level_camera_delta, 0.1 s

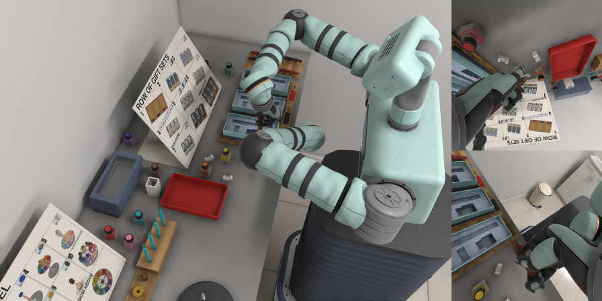R 108 967 849, -36 93 10, 93 36 4, 3, tips 13 29 104, 13 50 105, 6 38 52. L 54 992 774, -98 -17 -11, 20 -89 -42, 0, tips 45 -84 65, 20 -39 47, 4 -38 45. Base. Camera 1142, 0 79 61, 100 0 0

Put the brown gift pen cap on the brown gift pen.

R498500499496516466497t501512496i502488496m500499501 L500500500500500500500t501501500i500498499m500497499 B500500500
